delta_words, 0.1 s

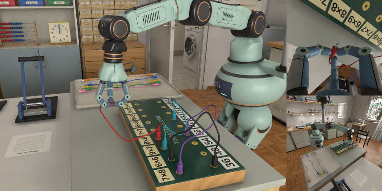R -105 327 736, -7 100 -5, 26 -3 -96, 15, tips 0 -16 133, 12 8 132, -13 7 132. Base. Camera 436, 0 37 93, 100 0 0

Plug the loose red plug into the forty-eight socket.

R left 3 down 16 away 14 cw 13 tipright 2 close 14t500503498i499498499m500498499 B500500500
